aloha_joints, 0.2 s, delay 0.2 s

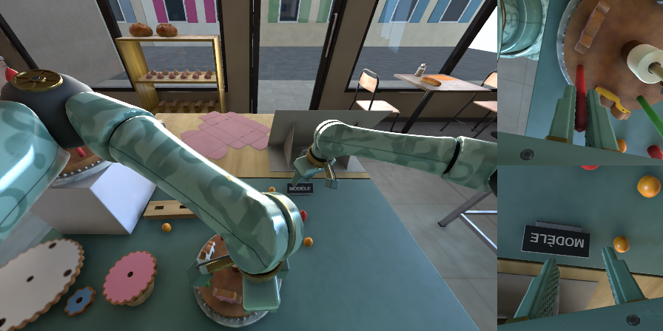R joints 96 39 -98 92 101 -78 54, 584 -178 106, 26 12 -96, -42 91 0, 46. L joints 113 5 -104 126 118 -85 57, 275 -15 141, 0 0 -100, 100 4 0, 11. Torso joints 292. Base. Head 0 41. Camera 169 0 536, 75 0 -66, 0 -100 0
[1.969, 0.079, -1.816, 2.204, 2.061, -1.486, 0.991, 0.10, 1.681, 0.674, -1.704, 1.608, 1.756, -1.370, 0.938, 0.42, 0.292, 0.000, 0.000, 0.000, -0.002, 0.719]

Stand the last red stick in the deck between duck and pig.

[1.950, 0.075, -1.832, 2.201, 2.034, -1.479, 0.993, 0.07, 1.681, 0.674, -1.704, 1.607, 1.756, -1.370, 0.938, 0.42, 0.292, 0.000, 0.000, 0.000, -0.002, 0.719]
